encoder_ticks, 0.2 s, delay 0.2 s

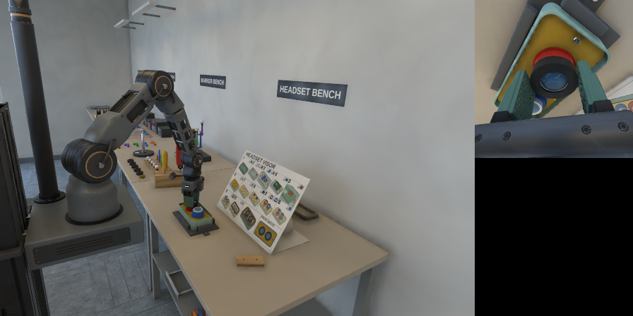R joints -22 41 114 1 24 -113, 435 151 79, 0 0 -100, 71 70 0, 53. Torso joints 585. Base. Camera 21 -870 610, 50 81 -29, 86 -51 5
1800,2520,3350,2054,2324,761,53,585,0,0,2048

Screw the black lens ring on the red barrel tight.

1800,2519,3352,2056,2319,1390,47,585,0,0,2048
